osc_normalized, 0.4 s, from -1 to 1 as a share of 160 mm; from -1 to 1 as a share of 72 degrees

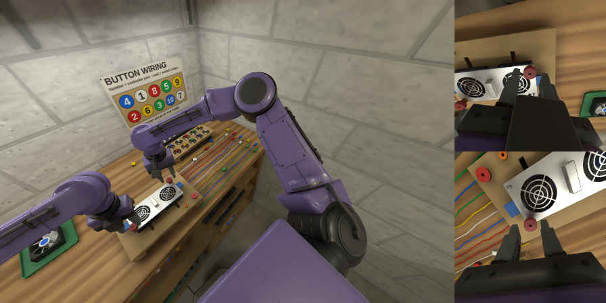R 534 -85 119, 0 0 -100, 18 98 0, 36. L 438 86 119, 0 0 -100, 18 98 0, 36. Base. Camera 112 -51 629, 53 -44 -72, -63 -77 0

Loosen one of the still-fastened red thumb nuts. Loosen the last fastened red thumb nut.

[-0.004, 0.004, -0.103, 0.000, 0.000, 0.000, 0.23, 0.003, -0.002, -0.103, 0.000, 0.000, 0.000, 0.23, 0.000, 0.000, 0.000]
